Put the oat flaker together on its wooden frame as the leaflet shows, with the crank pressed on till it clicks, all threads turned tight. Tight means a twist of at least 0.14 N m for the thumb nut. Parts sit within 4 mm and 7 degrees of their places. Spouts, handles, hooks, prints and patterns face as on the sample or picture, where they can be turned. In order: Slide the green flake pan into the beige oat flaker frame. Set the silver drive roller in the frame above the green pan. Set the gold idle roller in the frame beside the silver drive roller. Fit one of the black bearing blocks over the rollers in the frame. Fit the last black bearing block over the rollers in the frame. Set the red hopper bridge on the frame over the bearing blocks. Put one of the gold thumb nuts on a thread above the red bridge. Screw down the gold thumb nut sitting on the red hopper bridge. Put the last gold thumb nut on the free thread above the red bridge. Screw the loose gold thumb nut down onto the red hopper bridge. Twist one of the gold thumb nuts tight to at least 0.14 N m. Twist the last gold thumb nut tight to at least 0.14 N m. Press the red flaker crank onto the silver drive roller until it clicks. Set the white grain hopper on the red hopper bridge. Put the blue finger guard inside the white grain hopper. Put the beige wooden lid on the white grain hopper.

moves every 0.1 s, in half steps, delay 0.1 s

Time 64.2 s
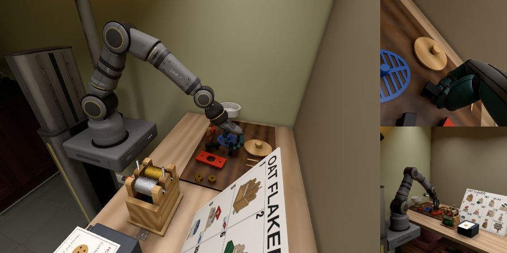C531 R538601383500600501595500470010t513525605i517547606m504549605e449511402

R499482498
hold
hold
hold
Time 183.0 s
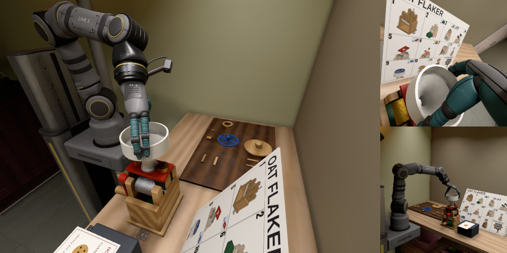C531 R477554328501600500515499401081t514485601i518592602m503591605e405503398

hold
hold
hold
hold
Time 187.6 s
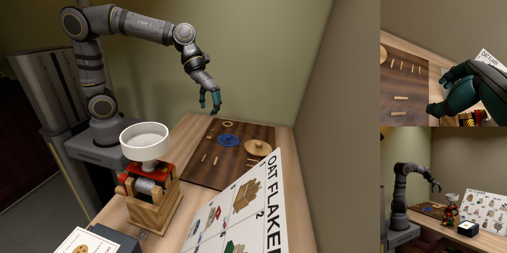C531 R517561377500600500558500418040t513511605i517564606m504564605e422502405

R580594600502474499500t500504500
R576598595502476499500t500504499i500499500m500499500e582532560
R568600581500480500500t501511498i500493499m500496499e578536558
R557598567500484500500t500502500i500499500m500499500
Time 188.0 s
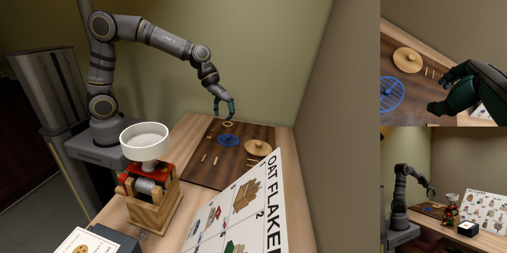C531 R531578396500600500570500428036t513514605i517562605m504563605e437505414

R540586545i500503500m500502500
R525572526
R511554511502498499500
R504538505
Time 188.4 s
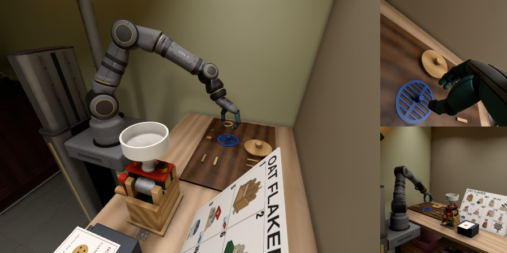C531 R539594405499600500574500433033t513517605i517562605m504563605e448512422

R500522500
hold
hold
hold
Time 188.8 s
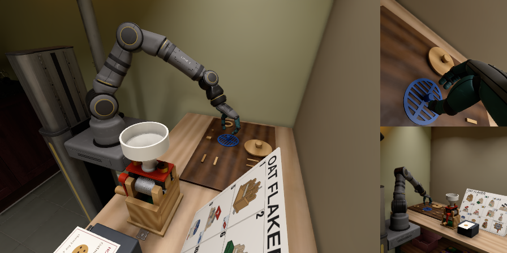C531 R540599406500600500575500434034t513516605i517563605m504563605e450513424

R500498497
hold
R500498497
R499498496
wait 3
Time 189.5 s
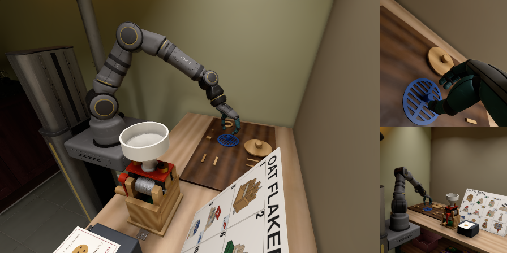C531 R540599406500600500575500434034t513516605i517563605m504563605e450513424

hold
R500512500t500506500i500495500m500496500
R499526498
R500538497i500495500m500496500
R500538497t500505500i500495500m500496500
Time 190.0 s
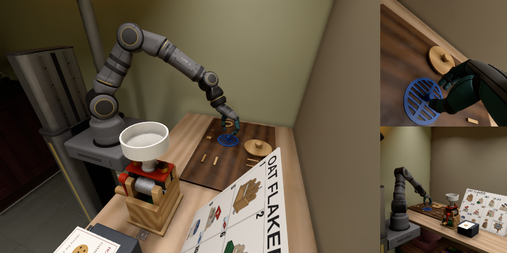C531 R540601406500600500575500434027t513520605i517559605m504560605e450514424

R500532497t500504500i500495500m500496500
R499524498t500504500i500495500m500496500
Rt500505500i500495500m500496500
Rt500505500i500495500m500496500
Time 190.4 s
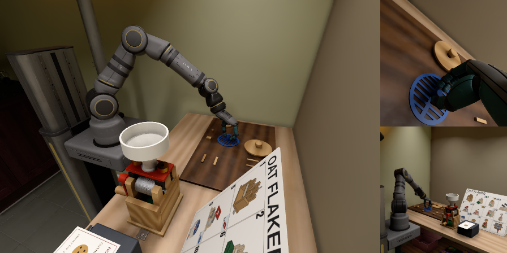C531 R540606406500600500575500434018t513525605i517554605m504556605e453516426

Rt500505500i500495500m500496500
Rt499500500i500499500m500495500
Rm500495500
Rm500495500
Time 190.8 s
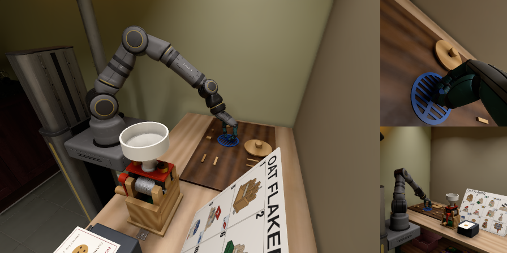C531 R540607406500600500575500434010t513528605i517550606m504551605e453516426

R500492497t501506498i500496499m500500499
R500482497t501512497i500494498m500500499
R500468497t501515495i500492497m500498498
R500460500t501510497i500494498m500498499
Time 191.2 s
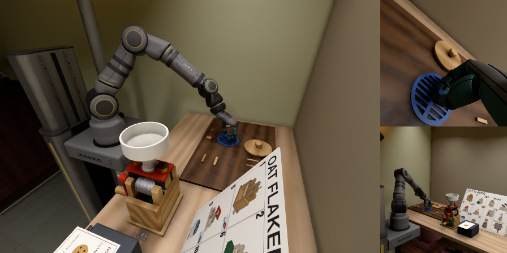C531 R540606406500600500575500434008t513529605i518549605m504550605e453516426

R500468500m500497499
Rt501508498
hold
hold
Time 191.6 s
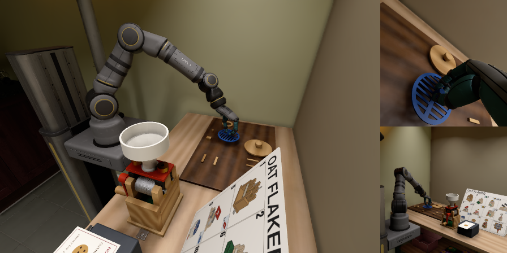C531 R540601406500600500575500434007t513530604i518549605m503550605e451514424

hold
hold
hold
R499500498
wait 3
R494472492500506500500
R488442484500512500500
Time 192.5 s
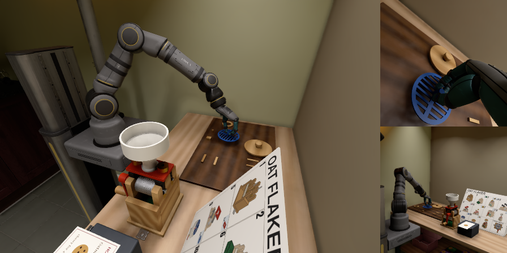C531 R540601406500600500575500434007t513530605i518549605m503550605e451514424

R473408465500522500500
R458394446500532500500
R444386427499540498500
R433386413499546498500t502510496i499492497m500496498
